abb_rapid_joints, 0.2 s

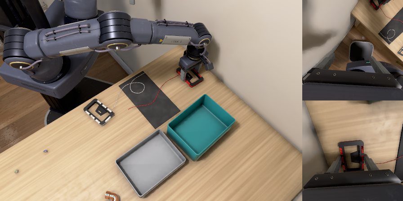R joints -20 78 11 47 -32 68 75, 597 59 16, 0 0 -100, -60 -80 1, 69. L joints -23 -3 -5 117 -20 73 25, 318 197 255, 0 0 -100, 0 -100 0, 110. Torso joints 503. Camera 636 -587 867, -16 47 -87, 95 32 0
T_ROB_R: MoveAbsJ [-19.8,77.8,11.3,46.9,-32.2,67.8,75.4], vmax, fine, tool0;
T_ROB_R: g_MoveTo 68.8;
T_ROB_L: MoveAbsJ [-23.1,-2.6,-5.2,116.9,-20.2,73.2,25.1], vmax, fine, tool0;
T_ROB_L: g_MoveTo 110.0;
Set_torso [503.3];

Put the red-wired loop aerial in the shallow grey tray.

T_ROB_R: MoveAbsJ [-20.3,74.2,11.4,48.3,-31.4,69.9,75.4], vmax, fine, tool0;
T_ROB_R: g_MoveTo 58.9;
T_ROB_L: MoveAbsJ [-23.1,-2.7,-5.2,116.9,-20.2,73.2,25.1], vmax, fine, tool0;
